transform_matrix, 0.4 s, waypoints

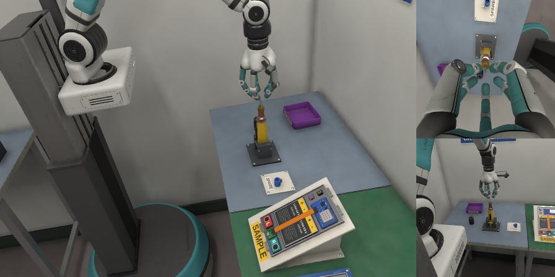R 572 -127 255, 0 0 -100, -65 76 0, 34, tips 0 -25 146, 23 -7 147, 14 20 147, -15 20 147, -24 -8 147. Camera 382 -1022 776, 1 80 -60, 98 -11 -14
matrix: -0.762 -0.648 -0.003 0.572 -0.648 0.762 0.002 -0.127 0.001 0.004 -1.000 0.255; gripper: 0.034; thumb: 0.000 -0.025 0.146; index: 0.023 -0.007 0.147; middle: 0.014 0.020 0.147; ring: -0.015 0.020 0.147; little: -0.024 -0.008 0.147

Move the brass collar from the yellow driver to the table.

matrix: -0.768 -0.640 -0.004 0.572 -0.640 0.768 -0.001 -0.126 0.003 0.002 -1.000 0.226; thumb: 0.000 -0.025 0.147; index: 0.024 -0.007 0.147; ring: -0.015 0.021 0.147
